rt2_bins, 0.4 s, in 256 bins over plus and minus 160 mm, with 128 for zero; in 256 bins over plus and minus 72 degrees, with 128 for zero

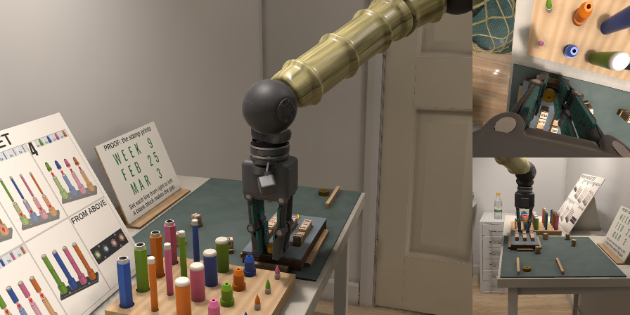R 543 199 829, 0 0 -100, 80 60 0, 23. Camera -220 688 1236, 84 -47 -27, -49 -87 -3

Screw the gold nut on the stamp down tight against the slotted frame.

0 137 129 128 128 128 46 207
